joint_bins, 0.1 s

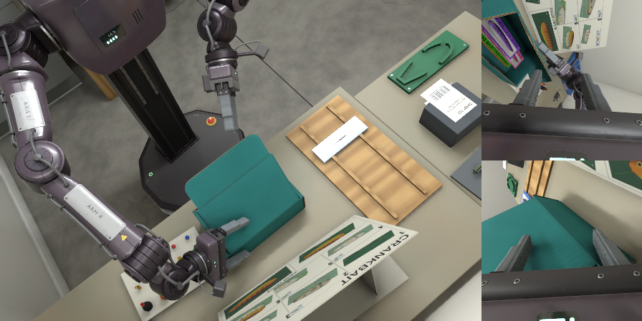R joints 81 27 -105 39 -36 63 -73, 672 -137 101, 5 85 -52, 38 -50 -78, 85. L joints 76 46 -64 123 -56 -30 21, 536 0 303, 66 -54 -52, 40 -33 86, 54. Torso joints 760. Base. Camera 985 -203 1067, -43 18 -88, 67 72 -17

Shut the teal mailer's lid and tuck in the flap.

128 128 128 128 128 128 128 196 122 123 127 126 137 124 133 125 128 128 128 128
